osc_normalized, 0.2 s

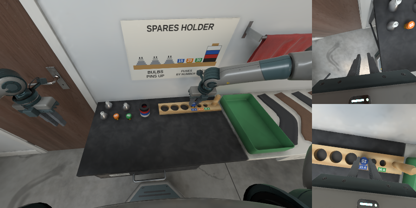R 599 -274 849, 26 0 -97, 1 -100 0, 30. L 467 445 913, 1 -1 -100, -4 -100 1, 26. Base. Head -4 50. Camera 132 -4 1422, 64 -4 -77, -7 -100 0

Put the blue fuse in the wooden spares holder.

[-0.001, 0.001, -0.019, 0.000, 0.000, 0.000, 0.58, 0.000, 0.000, 0.000, 0.000, 0.000, 0.000, 0.60, 0.000, 0.000, 0.000, 0.000, 0.000]
